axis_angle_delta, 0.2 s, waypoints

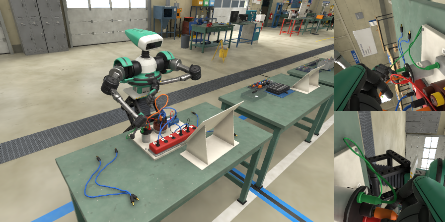R 433 -270 151, -12 76 -64, -99 -14 2, 0, tips 13 37 124, 16 58 125, 7 45 63, -10 43 56, -22 42 51. L 311 -112 191, 88 -11 -46, 10 99 -5, 15, tips 15 -26 125, 15 -67 125, 7 -44 74, -10 -41 66, -22 -39 60. Base. Camera 1427 -936 917, -67 57 -48, 63 78 4

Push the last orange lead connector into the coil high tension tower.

right position: 0.1 -0.1 -0.8; rotation: -0.12 0.03 -0.99 4.0; gripper: 0.1; thumb: 0.7 3.4 -1.7; index: 0.8 -3.5 -2.0; middle: 0.0 0.0 0.1; ring: 0.0 0.0 0.0; little: 0.0 0.0 0.0
left position: 0.1 -0.1 0.0; rotation: 0.68 0.73 -0.03 0.1; gripper: 1.5; thumb: 0.0 0.0 0.0; index: 0.0 0.0 0.0; middle: 0.0 0.0 0.0; ring: 0.0 0.0 -0.1; little: 0.0 0.0 -0.1
base: 0.0 0.0 0.0
